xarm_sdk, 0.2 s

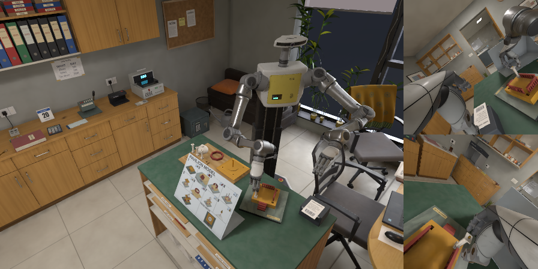R 678 -303 129, 2 -1 -100, 89 -45 2, 40, tips 14 23 134, 25 80 135, 7 79 135, -11 43 71. L 697 30 232, 28 -31 -91, -62 67 -42, 104, tips 9 10 133, 25 -112 135, 6 -113 135, -11 -113 131. Base. Camera 1665 -641 1183, -83 3 -56, 7 100 -5
right.set_servo_cartesian([678.2, -303.3, 129.1, 178.8, 0.2, 63.1])
right.set_gripper_position(332)
right.move_thumb(14.0, 22.9, 134.4)
right.move_index(25.5, 79.8, 135.1)
right.move_middle(7.1, 79.3, 135.2)
right.move_ring(-10.7, 43.1, 71.0)
left.set_servo_cartesian([696.7, 29.7, 231.8, -155.3, -0.1, -137.2])
left.set_gripper_position(850)
left.move_thumb(8.8, 10.0, 133.1)
left.move_index(24.9, -112.4, 134.9)
left.move_middle(6.5, -112.6, 135.3)
left.move_ring(-11.4, -113.2, 131.3)
base.move(0.0, 0.0, 0.0)

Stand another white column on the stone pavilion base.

right.set_servo_cartesian([676.4, -306.7, 158.1, 178.9, 0.3, 63.0])
right.set_gripper_position(329)
right.move_thumb(14.2, 23.4, 134.2)
right.move_index(25.5, 79.1, 135.2)
right.move_middle(6.4, 79.9, 134.9)
right.move_ring(-10.7, 42.7, 71.4)
left.set_servo_cartesian([696.6, 29.9, 231.8, -155.3, -0.1, -137.2])
left.move_thumb(8.8, 9.9, 133.1)
left.move_index(24.9, -112.5, 134.8)
left.move_middle(6.5, -112.5, 135.3)
base.move(-0.1, 0.0, 0.0)
